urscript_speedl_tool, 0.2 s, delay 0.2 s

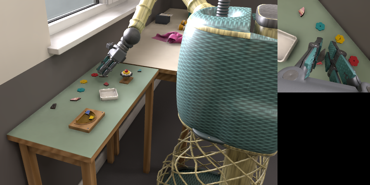R -176 599 1320, -64 73 -23, -34 -1 94, 18. Camera 680, 1 48 88, 100 -2 0

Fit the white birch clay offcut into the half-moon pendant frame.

speedl(in_tool([0.088, -0.212, 0.073, 0.19, 0.00, -0.21]), a=5)
rq_move(223)
